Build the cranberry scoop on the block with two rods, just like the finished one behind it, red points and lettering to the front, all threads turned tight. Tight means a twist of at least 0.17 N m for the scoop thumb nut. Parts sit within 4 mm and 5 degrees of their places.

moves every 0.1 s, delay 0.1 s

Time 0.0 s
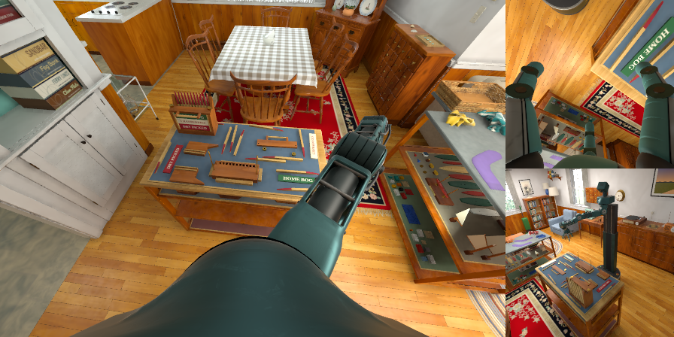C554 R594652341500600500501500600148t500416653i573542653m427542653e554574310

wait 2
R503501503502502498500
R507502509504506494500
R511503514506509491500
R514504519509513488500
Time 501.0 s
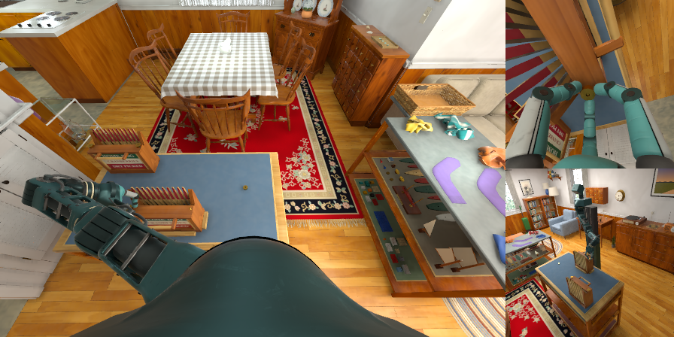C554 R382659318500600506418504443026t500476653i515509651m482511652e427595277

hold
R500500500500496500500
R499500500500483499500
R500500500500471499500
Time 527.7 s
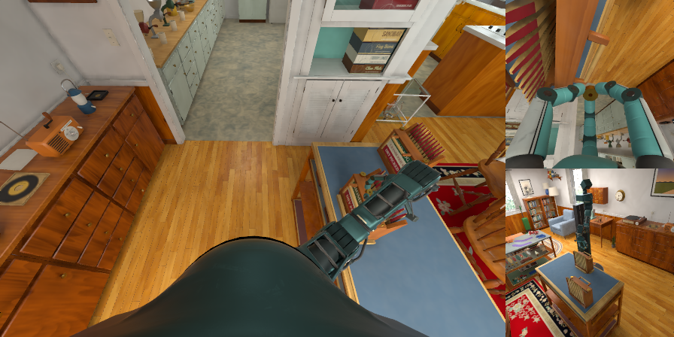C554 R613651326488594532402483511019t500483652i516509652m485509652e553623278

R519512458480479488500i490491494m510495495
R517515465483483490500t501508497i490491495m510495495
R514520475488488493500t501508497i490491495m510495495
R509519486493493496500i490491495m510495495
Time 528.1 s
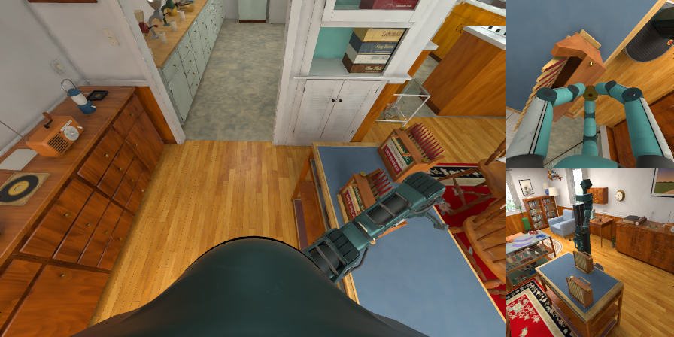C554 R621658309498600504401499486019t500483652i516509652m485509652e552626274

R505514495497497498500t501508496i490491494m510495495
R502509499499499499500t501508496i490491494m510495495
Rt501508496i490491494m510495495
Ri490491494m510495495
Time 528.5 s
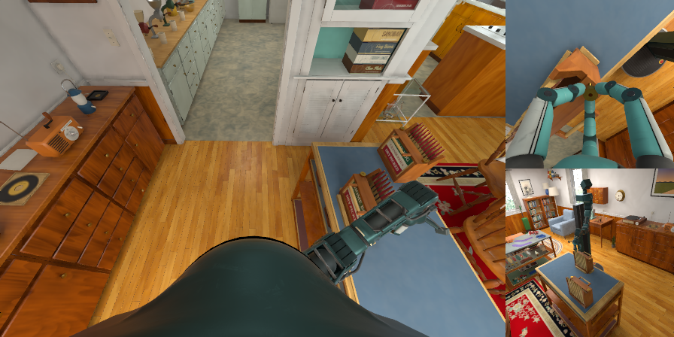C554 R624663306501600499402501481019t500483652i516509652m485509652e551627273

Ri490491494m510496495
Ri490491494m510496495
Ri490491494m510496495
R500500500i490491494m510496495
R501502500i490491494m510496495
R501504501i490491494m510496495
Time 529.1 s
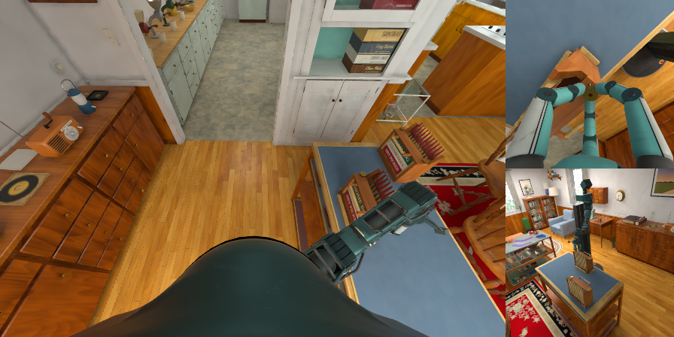C554 R624663307501600499402501481019t500483652i516509652m485509652e551627273

R501504500500500501500i490491494m510496495
R501503499i490491494m510496495
R501502499t501508497i490491495m510496496
R501501500t501508497i490491495m510496496
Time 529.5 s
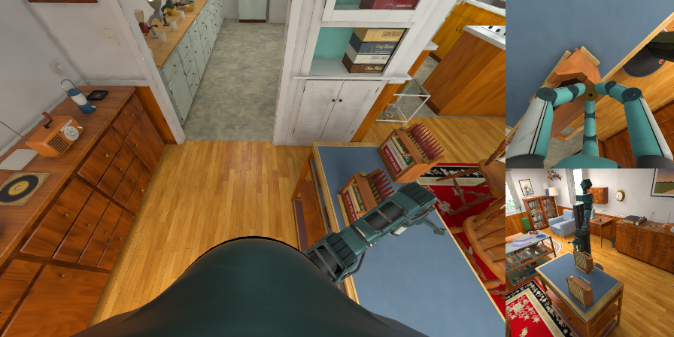C554 R624665307500600499402500481019t500483652i516509652m485509652e552627273

Ri490491494m510496495
R500501501t501508496i489491493m510496495
R500501502t501508496i489491493m510496495
R499501502t501508496i490492494m510496495
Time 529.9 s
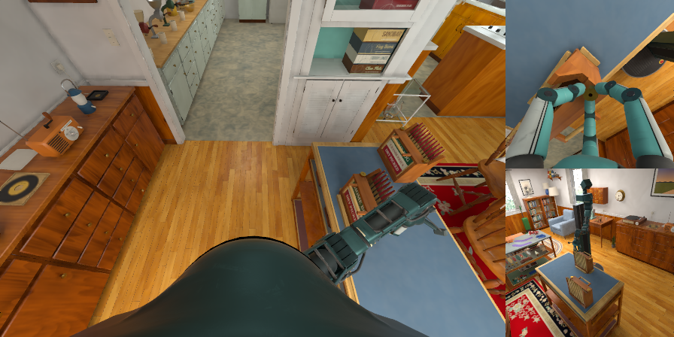C554 R624665307500600499402500481019t500483652i516509652m485509652e552627273

Ri490492495m510496496
R498501500t501507497i490492495m510496496
Rt501507497i490492495m510496496
R499501499t501507497i489491494m510496496
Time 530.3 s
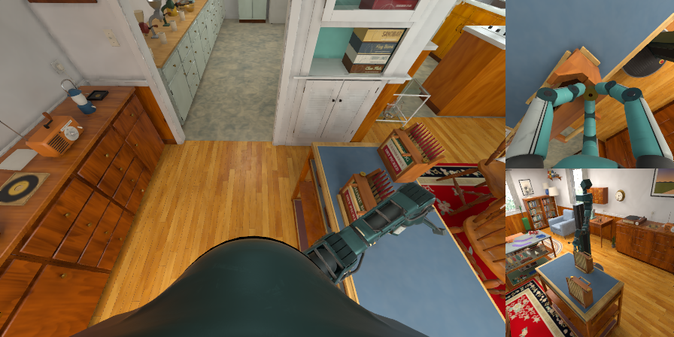C554 R624666307500600499402500481019t500483652i516509652m485509652e551627273

R500502499i489491494m510496496
R500503500t501508496i489491494m510496495
R501503500t501508496i490491494m510496495
Rt501508496i490491494m510496495
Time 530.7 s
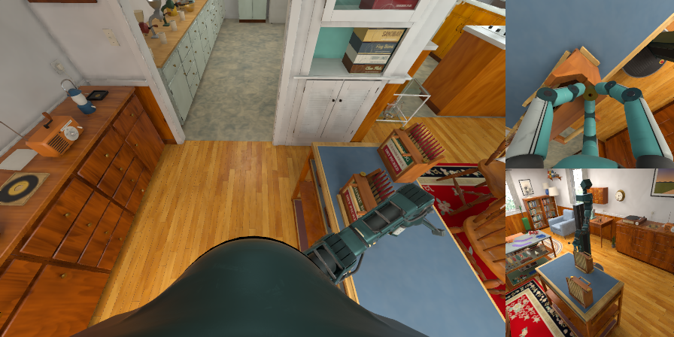C554 R624667307500600499402500481019t500483652i516509652m485509652e551627273

R500501500t501507497i490492495m510496496
Rt501507497i490492495m510496496
Rt501507497i490492495m510496496
Rt501507497i490492495m510496496
Ri490491494m510496495
R500501500500504500500t501507497i490491494m510496496
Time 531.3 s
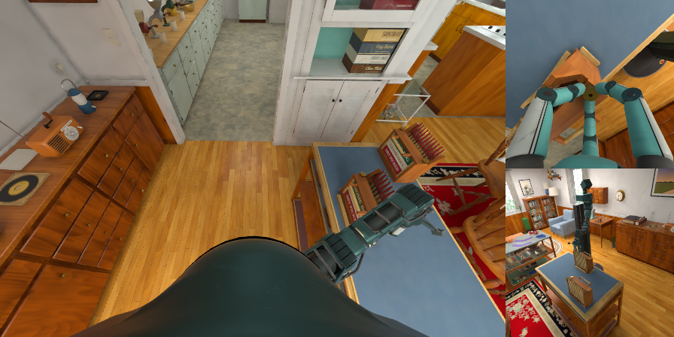C554 R624667307500600499402500481019t500483652i516509652m485509652e551627273

R500501500501511500500t501507497i490491494m510497496
R500501500501520499500t501507497i490492495m510497496
R500501500500528499500t501507497i490492495m510497496
R499501501500534499500t501507497i490492495m510497496
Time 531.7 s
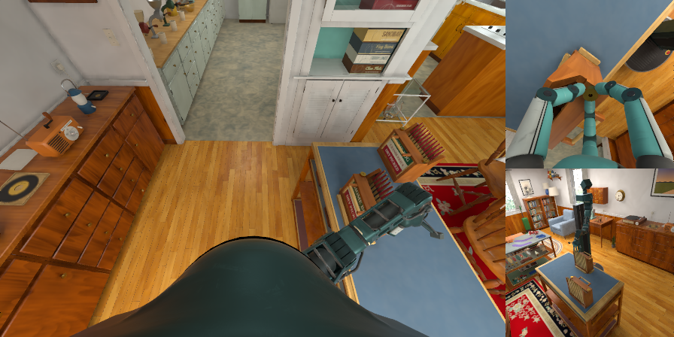C554 R624667307501600500400501502019t500483652i516509652m485509652e551626275

R499501501500540499500t501508497i490492495m510497496
R499501501501543499500t501508497i490492495m510497496
R499501500501546499500t501508496i490492494m510497495
R499501501501546499500t501508496i490492494m510497495
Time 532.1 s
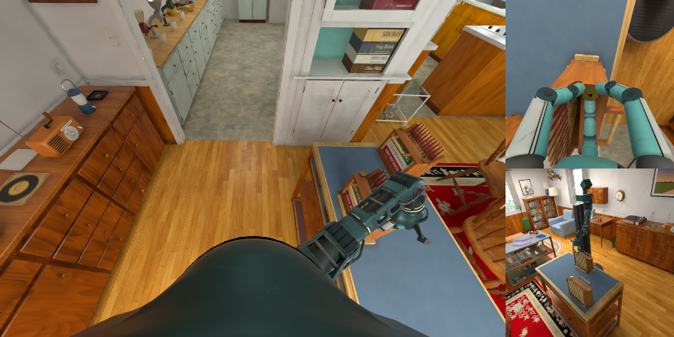C554 R624667307503600501419502559019t500483652i516509652m485509652e555619282

R499501501501545498500t501508496i490492494m510497495
R499500500501541498500t501508497i491492495m510497496
R499500500502536499500t501508497i491492495m509497496
R500500501502529500500t500504498i496496498m505498498
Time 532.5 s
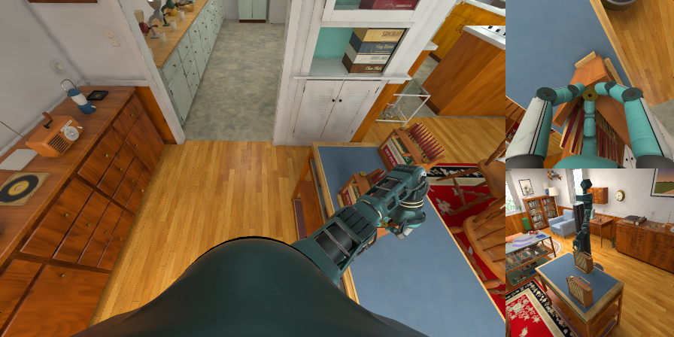C554 R624667306506600500470502595019t500483652i516509651m485509652e562607287

R500500501501522500500t500500499i501500500m501500500
R500500501500508499500t500499500m499500500
R500500501500491500500t500498500i501501500m499501500
R499500501499476500500t500498500i501501500m498501500
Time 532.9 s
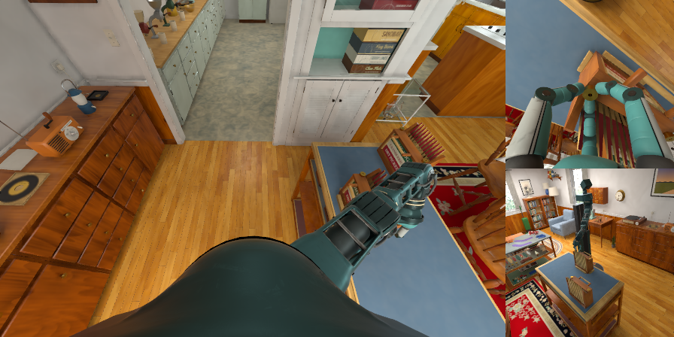C554 R624667307506600500492501600022t500481652i517510652m484509653e564602288

R499500500498466500500t500498500i502501500m498501500
R499500499497457500500
R500500499497451500500t500499500i501500500m498501500
R500501499497448500500t500499500
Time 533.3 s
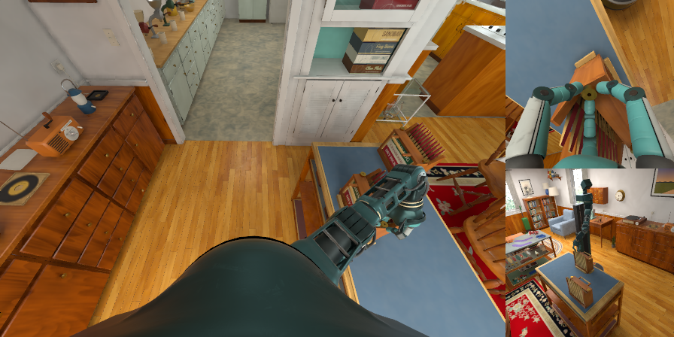C554 R624667307505600500441503581026t500479652i519511652m482510653e555618282

R500500500497447500500t500499500i501500500
R500500499497449499500t500499500
R500500499497454499500i501500501m501500500
R500500499498463500500t500504500i497498501m505497500
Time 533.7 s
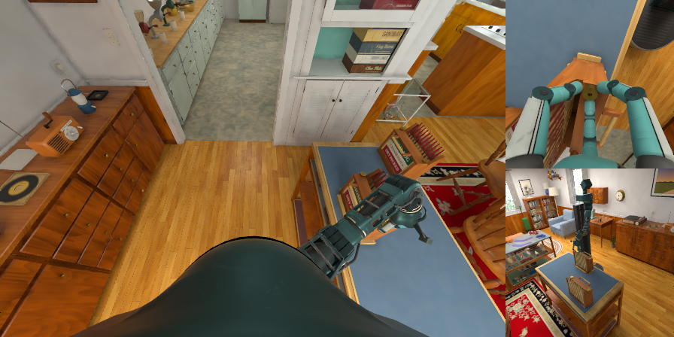C554 R624667307506600500402506517028t500477652i519511652m481511653e549628275

R500500499499472500500
R500500500499488500500t500504500i495497500m505497500
R500500500500507500500t500505500i495497499m501500499
R500500500501524500500t500501500i498499499m503498499
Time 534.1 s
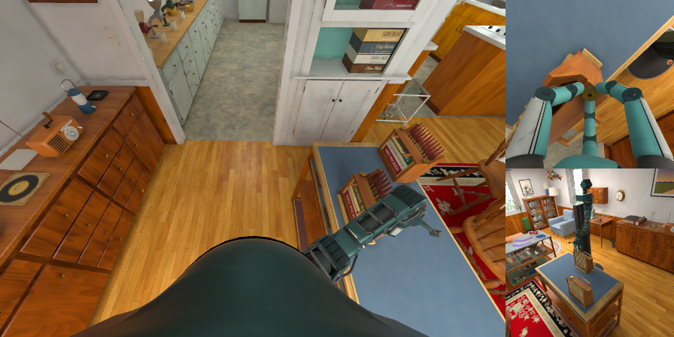C554 R624667307506600500401506487022t500481652i517510653m484509653e548629273

R500500500502535500500t500503498i494496496m507496496
R499501500503543500500t500505497i491495495m511494495
R499500500503549500500t500506497m509495496
R500500500503553500500
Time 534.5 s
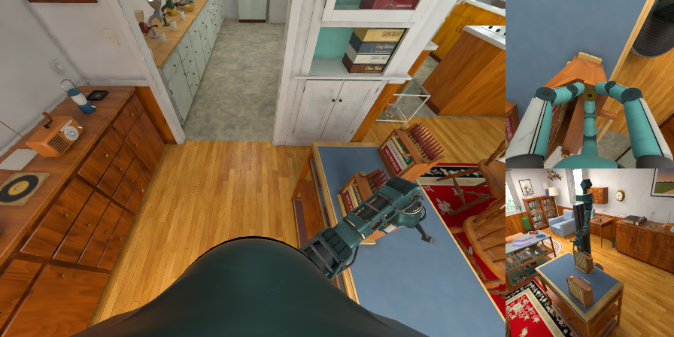C554 R624667306506600500409505541020t500482652i516509652m484509653e551624279

R500500500503553500500t500507497i491495496m510494495
R500499500503550500500t500508497i490494495m511493494
R500499501502546500500i489494495m512493494
R500499500502538500500
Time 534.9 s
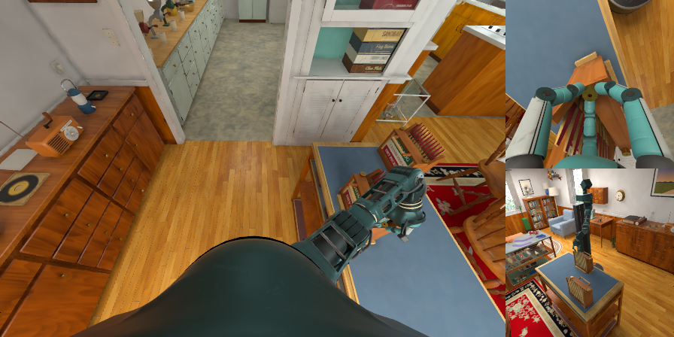C554 R624667306506600500463502593019t500482652i516509652m485509653e561608286

R500499500502528500500t500506497i491495496m510494495
R500499500501517500500t500505498i492496497m508495496
hold
Ri492495496
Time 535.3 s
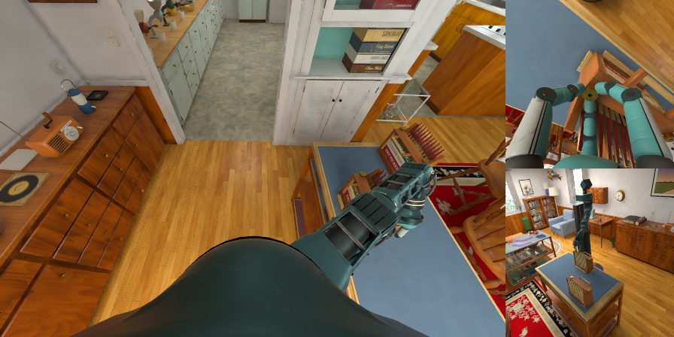C554 R624667306506600500498501600020t500482652i516509653m485509653e566597288

hold
hold
hold
hold
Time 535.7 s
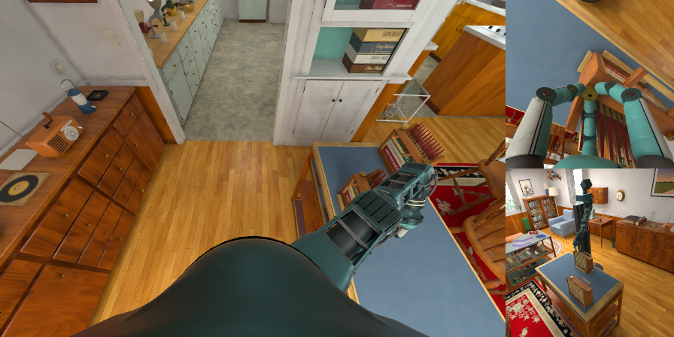C554 R624667306506600500498500600020t500482652i516509653m485509653e566597288

hold
hold
R500500500500492500500t500504498i494497497m506496497
R500500500499482500500t500501499i498499499m502499499
R499500501498471500500t500499500i501500500m499500500
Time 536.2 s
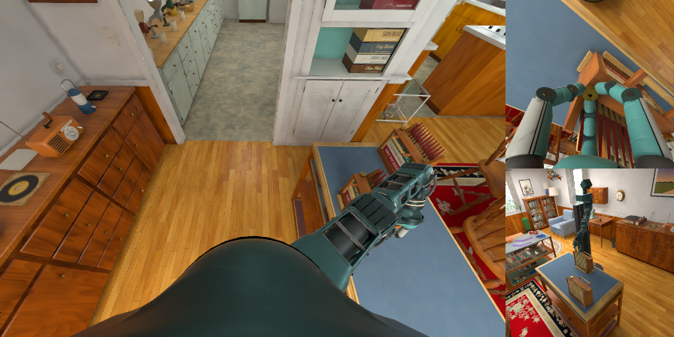C554 R624667306506600500485501599020t500482652i517510653m485509653e563603287

R499500501498462500500t500498500m499501500
R499500500498454500500t500498500i502501500m498501500
R499500499497449499500t500498500i502501500m498501500
R500500499497447499500t500497500i503502500m497502500
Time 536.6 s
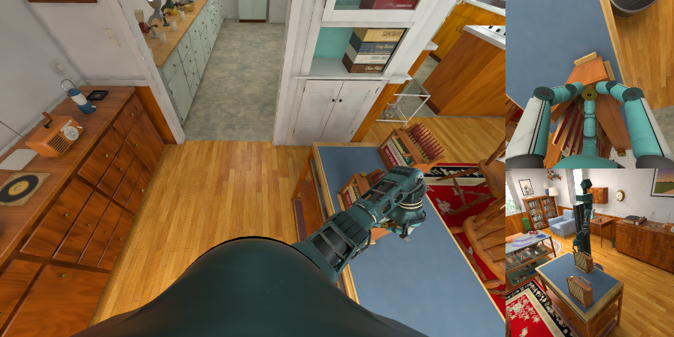C554 R624667307506600500428504569025t500479652i518511653m483510653e554620282

R500500499497447500500t500498500i502501500m498501500
R500500499497451500500t500499500m498501500
R500500499497457499500t500502501i497498500m503498500
R500500499498467499500t500504501i495497500m505497500
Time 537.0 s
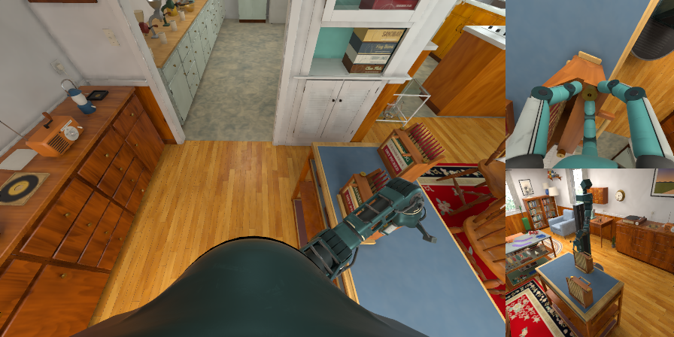C554 R624667307506600500400506503028t500477652i520511653m481511653e549629274

R500500500499478500500t500505500
R500500500500496500500t500506499i495497499m506497499
R500500500501514500500t500502499i498499499m503498499
R500500500502529500500t500505498i493496497m507496496
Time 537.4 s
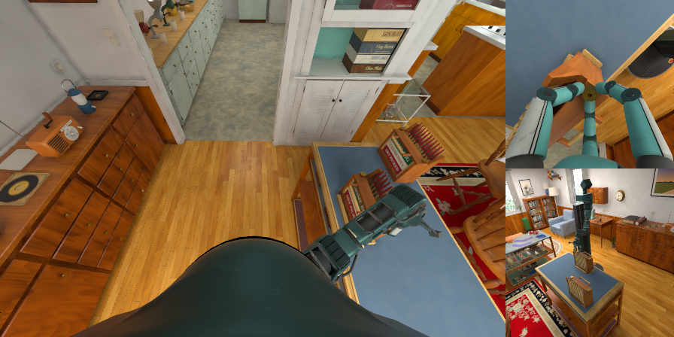C554 R624667307506600500400506494021t500481653i516509653m484509654e548629273

R500500500502539501500t500508496i489494494m511494494
R500500500502546501500t500510496i488493494m513493493
R500500500503550500500t500509496
R500500500503553499500
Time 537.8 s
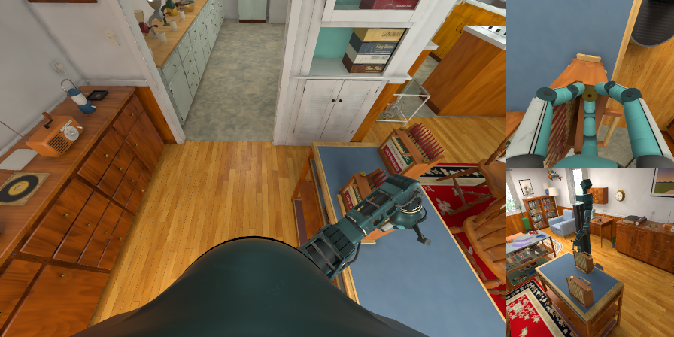C554 R624667306505600500418504556019t500482652i515509652m485509653e552623280

R500499500503553500500
R500499500503549500500
R500499500502543500500t500506497i491495496m510495495
R500499500502533500500t500502499i497498499m503498499
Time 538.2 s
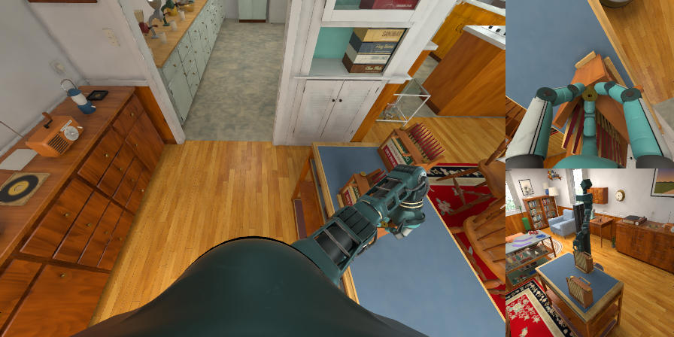C554 R624667306506600500476501597019t500482652i516509652m485509653e561607286

R500499500501522500500t500499500i501500500m499500500
R500499500500504500500t500499500m499501500
R500500500500487500500t500498500i501501500m499501500
R500501501499472500500t500498500i501501500m498501500
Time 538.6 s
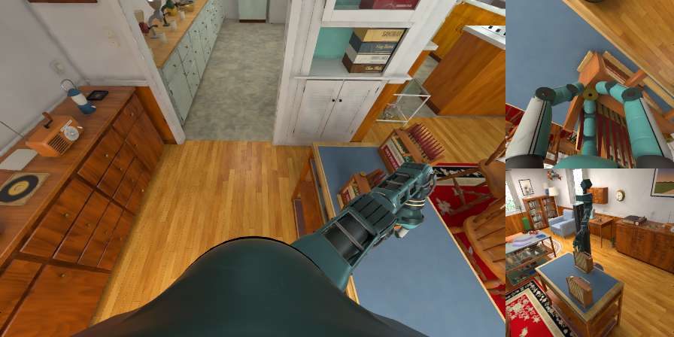C554 R624667306506600500485501599023t500480652i517510653m483510653e563604287

R500501500498462500500t500496500i503502500m497502500
R499500500497454500500t500498500i503502499
R499500500497449500500i502501499m498501499
R499500499497447499500
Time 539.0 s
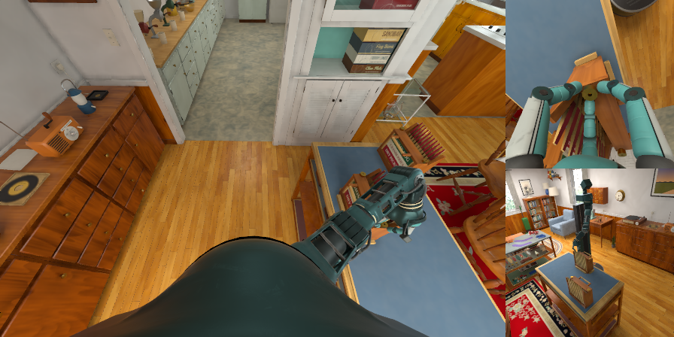C554 R624667307505600500428504569029t500477653i520512652m480511653e554619282

R499500499497447499500
R500500499497451500500
R500500499497457500500t500503500i498499500m502499500
R500500499498467499500t500505500i496498500m504498500
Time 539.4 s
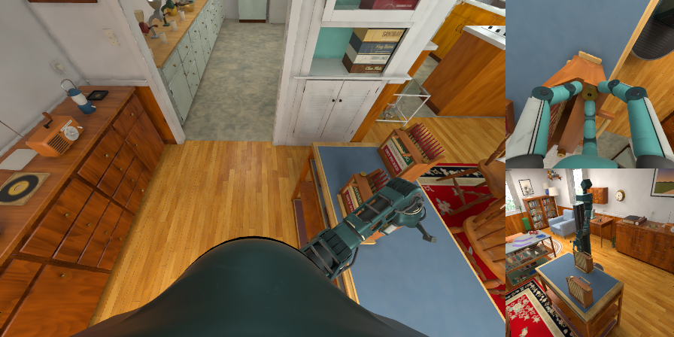C554 R624667307506600500400506504029t500478652i520512652m480511652e549628274

R500500500499478499500t500505500
R500500500500496500500t500505500i496498500m504498500
R500501500501514501500t500499500i496498500m504498500
R499501500502529501500i496498500m500500499
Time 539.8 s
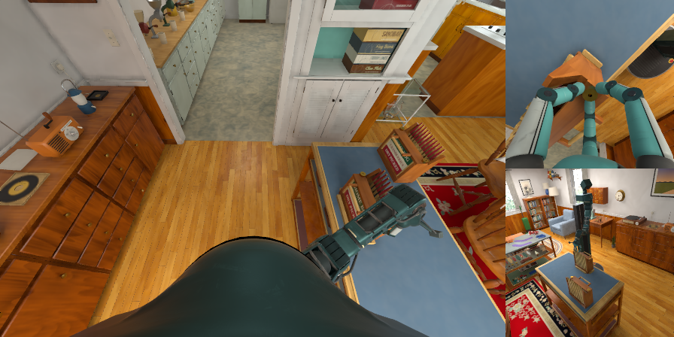C554 R624667307506600500400506494022t500481653i517510653m483510653e549629273

R499500500502538500500t500505498i497498498m504498498
R500500501502546500500t500509497i493496496m508495496
R501500501503551500500t500512495i490494494m512493494
R501499501503553500500
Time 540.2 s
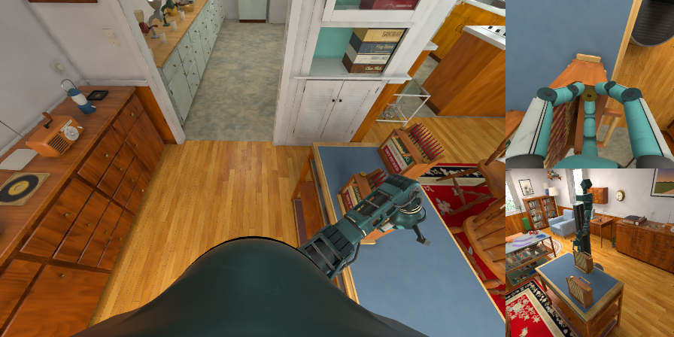C554 R624667306506600501418504557019t500482653i516509652m484509652e552623280

R501499501502553500500t500510496
R501499500502549500500
R501499500502543500500
R501499500502534500500
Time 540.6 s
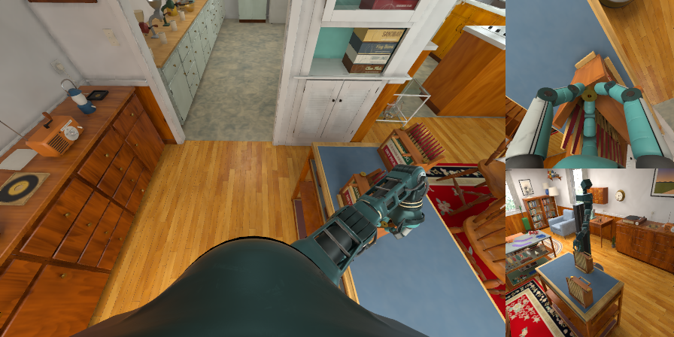C554 R624667306506600500476502597019t500483653i515509652m484509652e562607286

R501499500502524500500
R501499500501513500500
hold
hold
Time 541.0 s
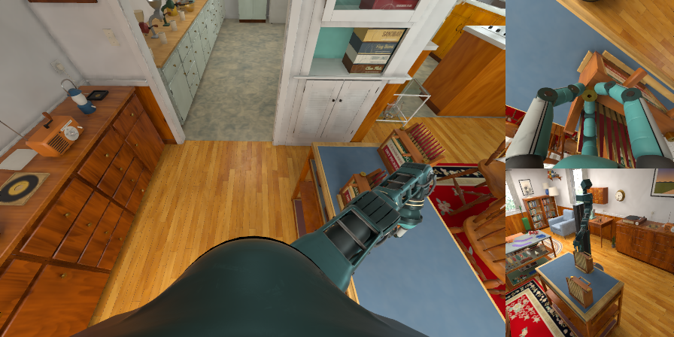C554 R624667306506600499498501600019t500483653i516509652m484509652e566598288

hold
R501499500500491500500t500507497i492496496m509496496
R501499500499481500500t500502499i497499499m503499499
R500499500499470500500t500499500i501500500m499500500
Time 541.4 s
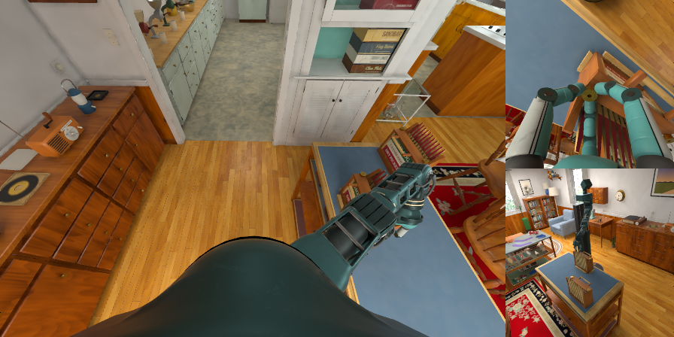C554 R624667306506600500485501599020t500482653i516509652m484509652e563604287

R500500500498462500500t500499500m499501500
R500500500497454500500t500499500i501501500m498501500
R500500500497449500500t500498500i502501500m498501500
R499501500497447500500t500497500i503502500m497502500
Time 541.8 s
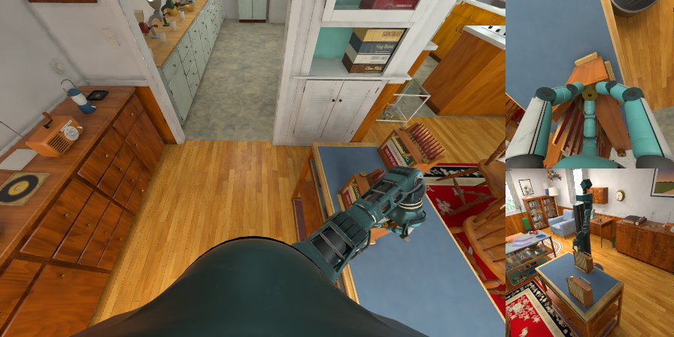C554 R624667307506600500428504569024t500480653i518510652m482510652e554620282

R499501499497448500500m498501500
R500500499497452499500i501500500
R500500499497457499500t500505499i497498500m503498500
R500500499498466500500t500507499i496498500m504497500
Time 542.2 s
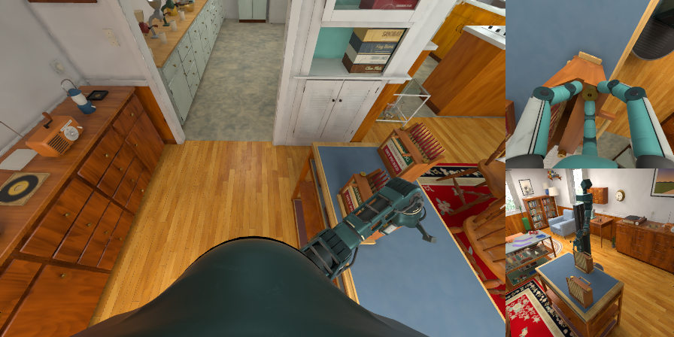C554 R624667307506600500400506504028t500478653i519511652m481511653e549629274

R500500500499478500500i496497500
R500500500500496500500t500500499i496497500
R499500500501514500500t500502499i497499499m503498499
R499500500502529500500t500506498i494496497m507496497
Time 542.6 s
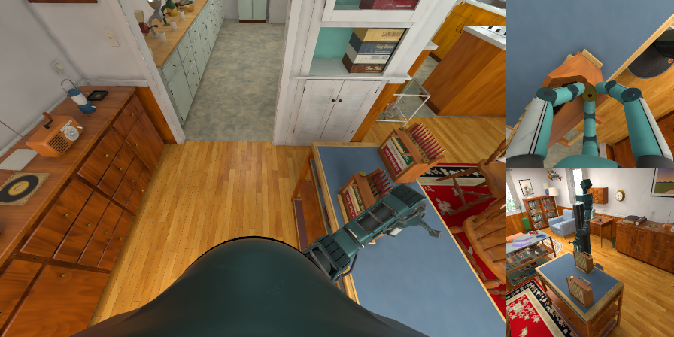C554 R624667307506600500400506494022t500481652i516509653m483510653e548629273

R500500500502538500500t500510496i490494494m511494494
R500500500502546501500t500510496i490494494m511493494
R500500500503551501500
R500500500503553500500
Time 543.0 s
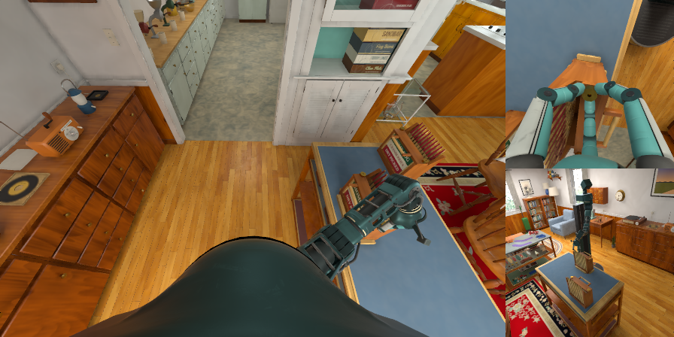C554 R624667306505600500418504557019t500482652i515509652m484509652e552622280

R500500500503553499500
R500499500503549500500
R500499500502543500500t500507497i493496497m508495496
R500499500502533500500t500502499i498498499m503498499
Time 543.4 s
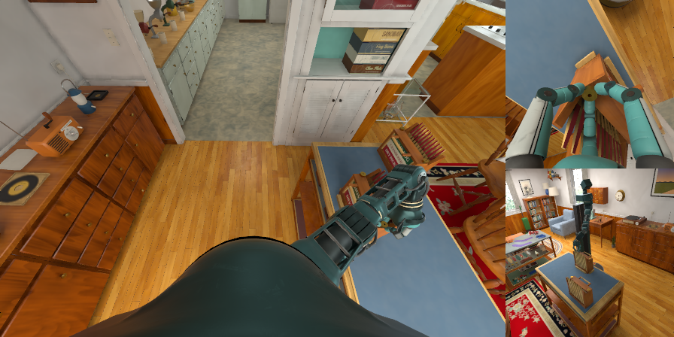C554 R624667306506600500476502597019t500483652i516509652m484509652e562607286

R500499500502522500500t500499500i501500500m499500500
R500500500501504500500t500499500m499501500
R499500500499486500500t500498500i501501500m498501500
R499501501498471500500t500498500i501501500m498501500
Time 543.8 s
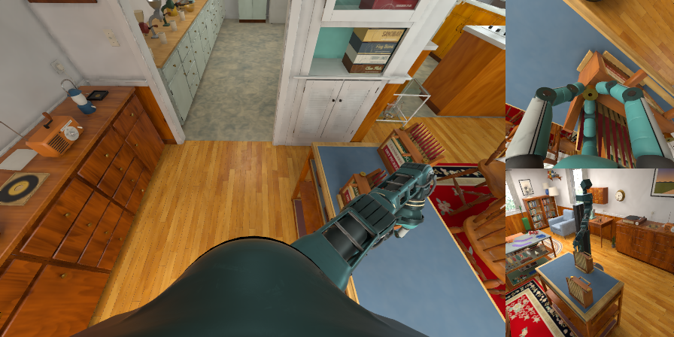C554 R624667307506600500485501599023t500481653i517510652m483510653e563604287

R500501500498462500500t500497500i502501500m497502500
R500500500497454500500m498501500
R499500500497449500500
R499500499497447500500t500499500
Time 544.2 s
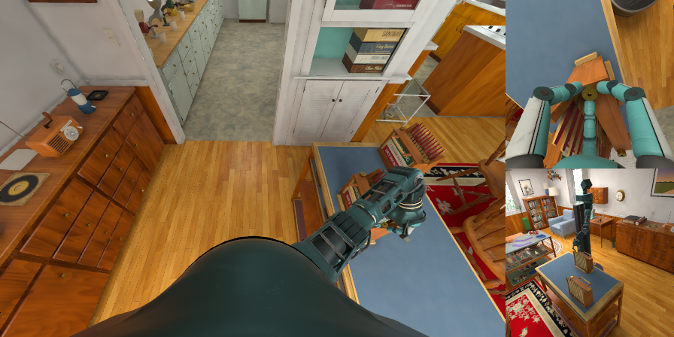C554 R624667307505600500428504569028t500478653i519511652m480511653e554620282

R499500498497448499500
R500500499497452499500t500499500
R500500500497457500500t500503500i498499500m503498500
R500500500498466500500t500505500i496497500m505497500
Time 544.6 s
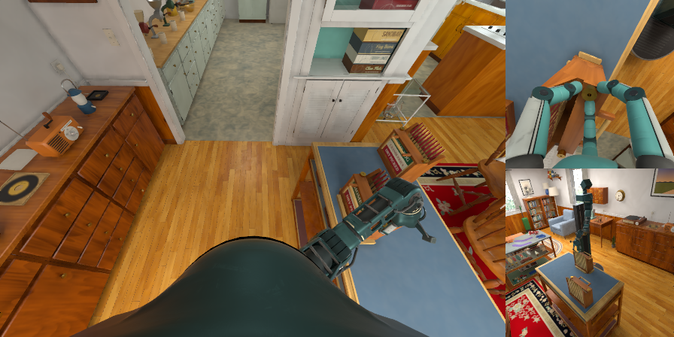C554 R624667307506600500400506504028t500478653i519511652m481511653e549628274

R500500499499477500500t500505500
R500500499500496500500t500505500i496497500m505497500
R500500500501514500500t500502499i498499499m503498498
R500500500501529500500t500505497i494496496m508495495
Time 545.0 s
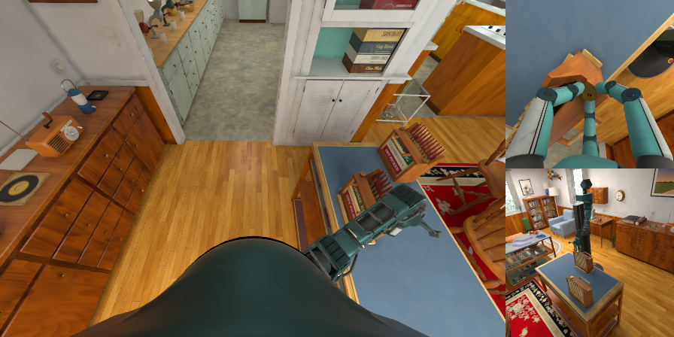C554 R624667307506600500400506494021t500482653i516510653m484509654e548629273

R500501500502539500500t500506496i492495495m509495494
R500500500503546500500m509495496
R500499500503551500500t500507497
R500499500503553500500i492495496m509494495
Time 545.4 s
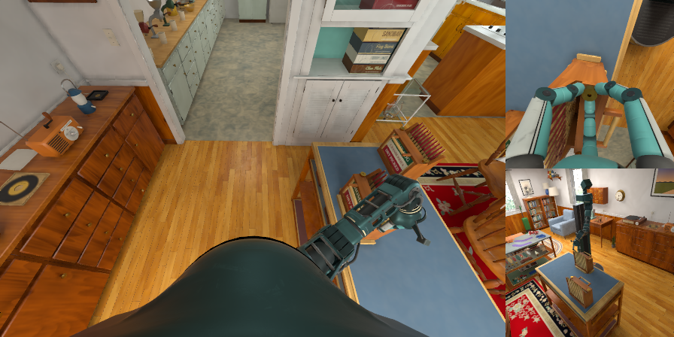C554 R624667306506600500418505557020t500482652i516509652m484509652e552623280

R500499500503552500500t500508497i490495496m511494495
R500499500503548500500i490494495m511493494
R500499500502543500500
R500499499502534500500
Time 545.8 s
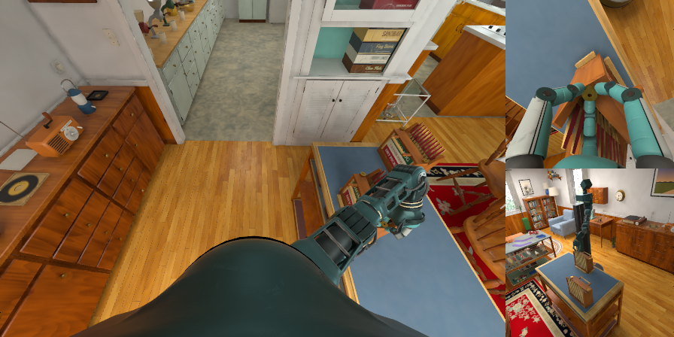C554 R624667306506600500475501597019t500482652i516509652m485509652e561607286

R500499500501524500500
R500499500501513500500
hold
hold
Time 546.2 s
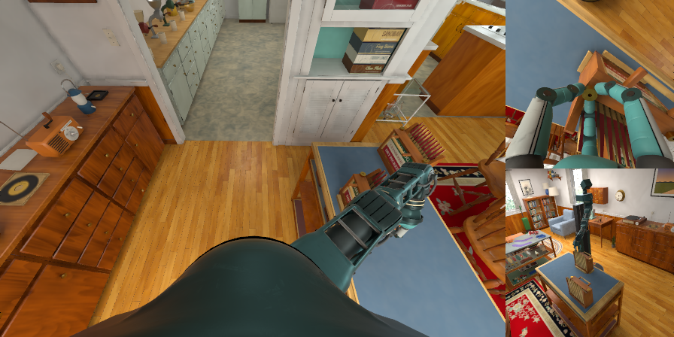C554 R624667306506600500498500600019t500482652i516509652m485509652e566597288

R499499500500500500500
hold
hold
hold
